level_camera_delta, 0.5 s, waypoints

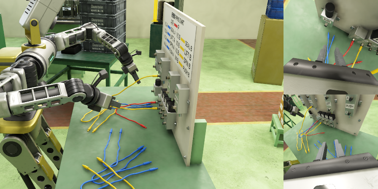R -87 471 1006, 53 51 67, 79 0 -62, 26. L -6 589 1571, 43 89 17, 36 0 -93, 26. Base. Camera 758, 1 39 92, 100 -3 0

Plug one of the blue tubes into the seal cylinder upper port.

R500500500 L489608570500483500500
